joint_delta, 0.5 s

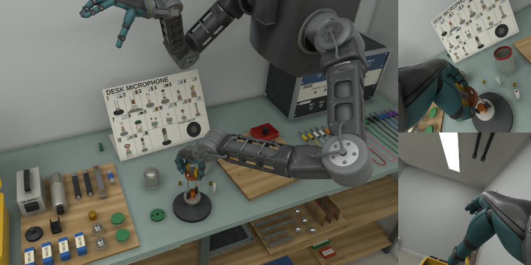R joints 36 15 -29 128 -6 -67 44, 583 -62 629, 76 30 -57, 61 -7 79, 96, tips 15 -12 123, 21 106 124, 4 106 125, -13 107 122. L joints 44 55 -80 113 67 -39 -19, 393 114 177, 0 0 -100, -29 96 0, 45, tips 15 -14 125, 22 -74 125, 4 -76 126, -12 -68 122. Torso joints 603. Base. Camera 734 885 1009, -33 -71 -62, -91 41 2

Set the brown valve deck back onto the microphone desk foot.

Rt500500500 L482482491464494524481485t502484498i499509498m500505499r500500500 B500500500
